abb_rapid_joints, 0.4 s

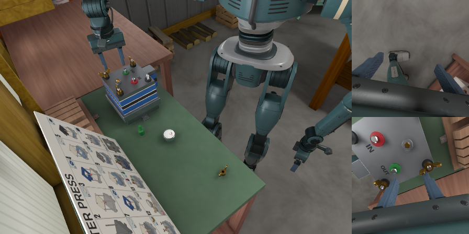R joints 64 88 -67 116 -92 88 -23, 354 -419 1036, 0 0 -100, 78 -63 1, 52. L joints 6 35 -93 50 -162 15 -25, 97 327 495, -1 -1 -100, 99 -17 -1, 110. Torso joints 487. Camera 853 134 1533, -55 -35 -75, -46 88 -7
T_ROB_R: MoveAbsJ [64.4,88.3,-67.4,115.9,-92.3,87.6,-23.4], vmax, fine, tool0;
T_ROB_R: g_MoveTo 52.1;
T_ROB_L: MoveAbsJ [6.3,34.7,-93.3,50.1,-161.9,15.5,-24.6], vmax, fine, tool0;
T_ROB_L: g_MoveTo 110.0;
Set_torso [486.8];

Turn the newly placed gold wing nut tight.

T_ROB_R: MoveAbsJ [65.1,81.9,-66.5,112.8,-93.5,90.3,-33.7], vmax, fine, tool0;
T_ROB_R: g_MoveTo 51.9;
T_ROB_L: MoveAbsJ [6.3,34.7,-93.2,50.2,-161.9,15.6,-24.6], vmax, fine, tool0;
